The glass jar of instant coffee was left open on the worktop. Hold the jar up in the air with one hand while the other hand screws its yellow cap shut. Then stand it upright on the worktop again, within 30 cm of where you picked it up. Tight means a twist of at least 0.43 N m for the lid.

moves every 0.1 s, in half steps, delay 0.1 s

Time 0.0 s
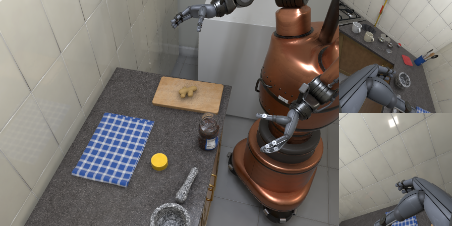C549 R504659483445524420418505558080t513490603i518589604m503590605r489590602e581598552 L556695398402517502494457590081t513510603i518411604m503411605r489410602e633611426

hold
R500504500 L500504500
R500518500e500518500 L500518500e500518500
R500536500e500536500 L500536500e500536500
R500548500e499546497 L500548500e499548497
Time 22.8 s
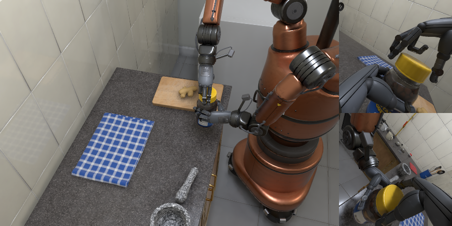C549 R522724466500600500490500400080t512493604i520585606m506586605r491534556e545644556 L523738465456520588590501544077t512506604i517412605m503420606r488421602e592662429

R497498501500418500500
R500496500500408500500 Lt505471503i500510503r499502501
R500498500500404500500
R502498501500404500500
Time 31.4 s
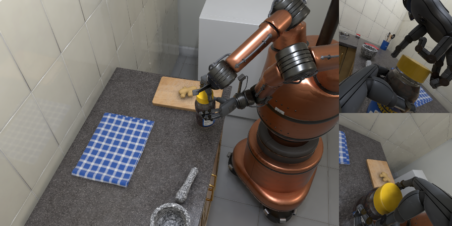C549 R522724465500600500478500598079t512493604i520586605m506585605r491534554e587652484 L522738465409520536537500593075t514504605i517414605m502419607r488420604e584666439

R502470501500486500500
R501454504500478500500 Lt500475502i501508502m502514499
R502440507500470500500
R504444514500466500500 L497498497498504499500
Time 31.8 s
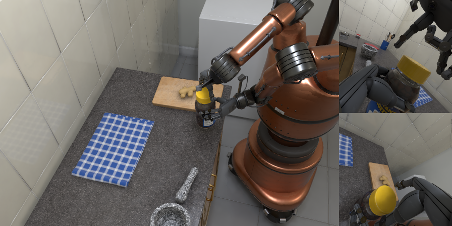C549 R522716466501600500466500594080t513489603i520586605m505590605r491534555e589648486 L522738465409520536537500593076t512505605i517414605m503419607r488420604e584666439

R507456519499464502500 L490498491499508497500
R507468525499466502500 L485506482497512495500
R508472528500466500500 L484518478497516495500
R509474532500464500500 L487530483497514495500
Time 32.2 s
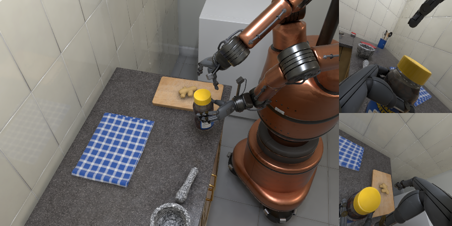C549 R523707471500600500440500580080t513489603i520586605m505590605r491534555e598634494 L519741462413523544545500589076t511505605i517414605m503419607r488420604e585665436

R509474532500466500500 L494538494
R509474532500466500500 L499532497
R509474532500466500500 L501520498500500500500
R509476530500468500500 L500508500t504475502
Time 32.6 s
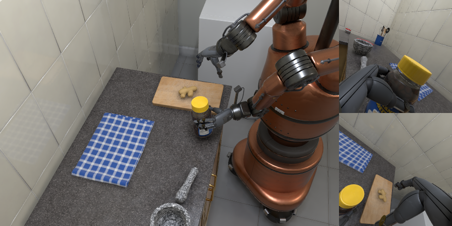C549 R525701477500600500422500562080t513489603i520586605m505590605r491534555e603624505 L518748461415524546548500588076t511505605i517414605m503419607r488420604e584671435

R508480528500472500500
R505484523500476500500
R505486516500482500500
R503492509500490500500
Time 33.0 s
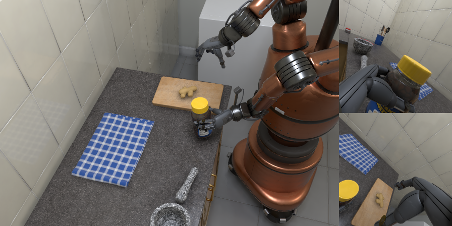C549 R526698482500600500412500547080t513489603i520586605m505590605r491534555e605619514 L518748461415524546548500588076t512505605i517414605m503419607r488420604e584671435

L503496499
hold
R502498501
hold
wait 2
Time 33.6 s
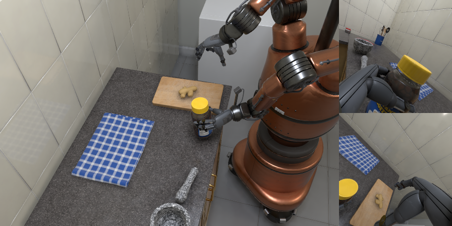C549 R526697483500600500411500546080t513489603i520586605m505590605r491534555e605618515 L518748461415524546548500588076t512505605i517414605m503419607r488420604e584671435

hold
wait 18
Li499508502m500513499r502504501
hold
hold
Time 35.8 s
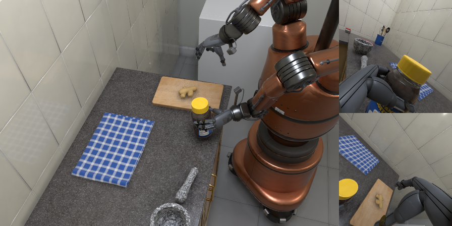C549 R526697483500600500411500546080t513489603i520588605m505590605r491534555e605618515 L518748461415524546548500588076t512505605i517414605m503419607r488420604e584671435

hold
Lr501503500
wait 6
L503508499504500508500e492520504
L504520499508500515500e490544499
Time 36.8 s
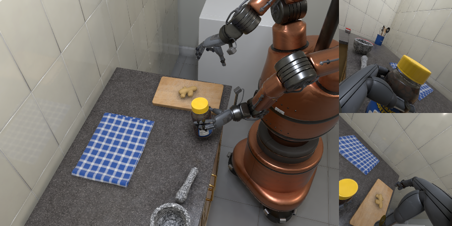C549 R526697483500600500411500546080t513489603i520588605m505590605r491534555e605618515 L518748461415523546548500588076t512505605i516414605m502419607r489420604e583673435

L504524499508502515500
L503520497507500511500
L503512499504500506500
L502508501501500503500
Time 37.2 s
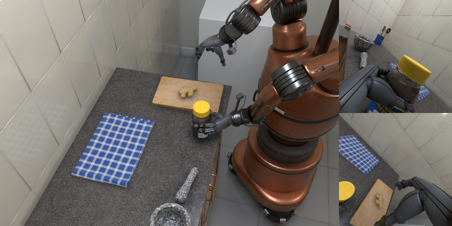C549 R526697483500600500411500546080t513489603i520588605m505590605r491534555e605618515 L519753460413513548548500588076t513505605i517414605m502419607r489420604e582681434

hold
Lt500475502i500508502m501513499r499503500
hold
hold
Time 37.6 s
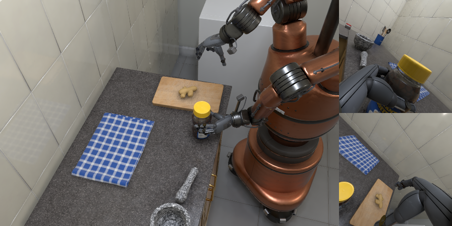C549 R526697483500600500411500546080t513489603i520588605m505590605r491534555e605618515 L519753460413512548548501588076t514505605i518414605m503419607r489420604e582682435

L503504499
hold
Lt498475502i500508502r500504500
Lt498476502m501512499
L501506498t499489502i500504501m500506500r500502500
Lt501500500i499500500m500499500r500499500
Lt500502500i500498499m500497500r500497500
Lt500503499i499495498m500495500r500495501
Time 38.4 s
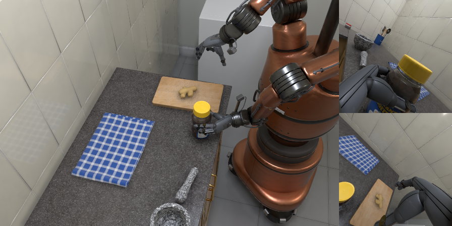C549 R526697483500600500411500546080t513489603i520588605m505590605r491534555e605618515 L519753461413512548548501588078t515507604i518414605m504419607r489420604e582682435

Lt498507496i500489495m500489497r500489497
Lt497508495i500487493m500490496r500489496
Lt497506496i500492495r501491496
Lt500504498i500496497m500494497r501493497
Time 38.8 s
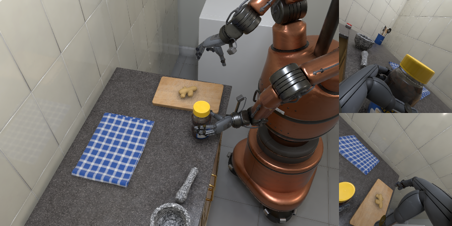C549 R526697483500600500411500546080t513489603i520588605m505590605r491534555e605618515 L519754460413512548548500588081t514515600i518406602m504408604r489409601e582682434

L510496495t500509496i500487490m500483489r501486491
L525494487t500514490i500484488m500485489r500483488
L546492475
L569486463m500495495
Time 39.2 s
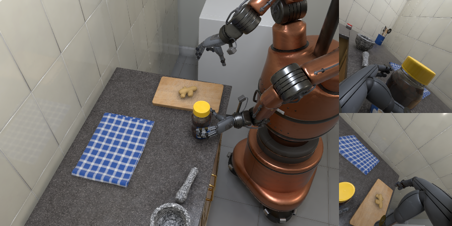C549 R526697483500600500411500546080t513489603i520588605m505590605r491534555e605618515 L521753459413512548548500588081t513524596i517396596m503395596r489396593e583681433

L582474455
L589462453t500501499e538460460
L576462459e533460471
L558468468
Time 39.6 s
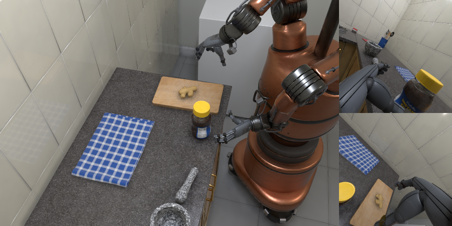C549 R526697483500600500411500546080t513489603i520588605m505590605r491534555e605618515 L538748450413513548548500588081t513531589i517390590m503390591r489389588e589675425

L533480481
L513492492
hold
hold
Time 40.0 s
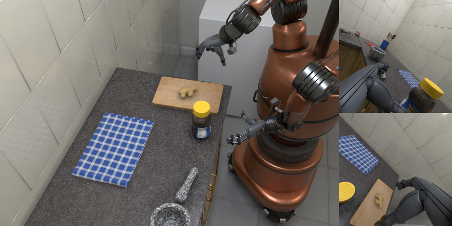C549 R526697483500600500411500546080t513489603i520588605m505590605r491534555e605618515 L546744445413512548548500588081t513531589i517390590m503390591r489389588e594671422

hold
hold
hold
hold
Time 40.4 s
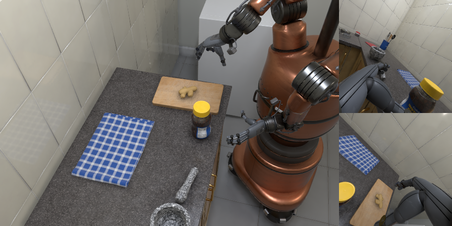C549 R526697483500600500411500546080t513489603i520588605m505590605r491534555e605618515 L546744445413512548548500588081t513531589i517390590m503390591r489389588e594671422

hold
hold
hold
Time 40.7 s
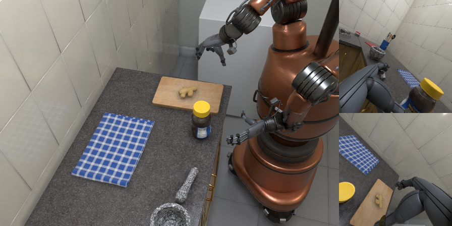C549 R526697483500600500411500546080t513489603i520588605m505590605r491534555e605618515 L546744445413512548548500588081t513531589i517390590m503390591r489389588e594671422

hold
hold
hold
hold
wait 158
done
